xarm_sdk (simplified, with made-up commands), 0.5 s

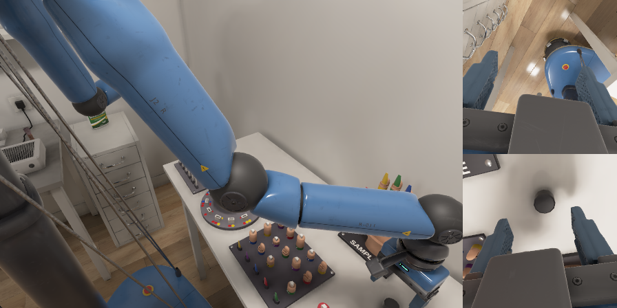R 378 -608 70, 0 1 -100, -29 -96 -1, 70. L 444 424 157, 0 0 -100, 9 -100 0, 94. Base. Camera -40 -596 634, 55 60 -58, 71 -70 -5
right.set_servo_cartesian([377.5, -607.8, 69.7, -179.6, 0.1, -16.8])
right.set_gripper_position(636)
left.set_servo_cartesian([444.0, 424.5, 157.3, -179.9, 0.0, 4.9])
left.set_gripper_position(847)
base.move(0.0, 0.0, 0.0)

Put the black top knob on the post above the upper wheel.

right.set_servo_cartesian([378.1, -616.6, 64.7, -180.0, -0.2, -15.3])
left.set_servo_cartesian([443.9, 425.0, 157.1, -179.8, 0.0, 4.9])
left.set_gripper_position(850)
